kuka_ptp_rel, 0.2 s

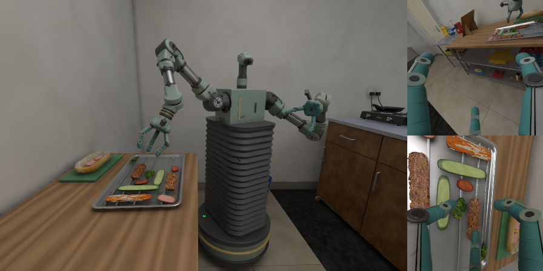R joints 7 138 -53 131 -133 45 -10, 230 -637 132, 14 -53 -83, -73 -63 27, 72, tips 0 -44 147, 38 22 146, -38 22 146. L joints 43 38 -14 131 -109 82 -114, 421 72 255, 24 -93 -27, -95 -28 12, 142, tips 0 82 147, 71 -41 147, -71 -41 147. Torso joints 273. Base. Camera 1025 -805 389, -85 46 -24, 47 88 1

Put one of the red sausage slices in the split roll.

R: PTP_REL {A1 -2.97, A2 -2.44, A3 8.08, A4 3.75, A5 0.54, A6 12.12, A7 6.16}
R: GRIP(72.8)
L: PTP_REL {A1 -0.12, A2 0.01, A3 0.02, A4 -0.07, A5 0.04, A6 -0.04, A7 -0.14}
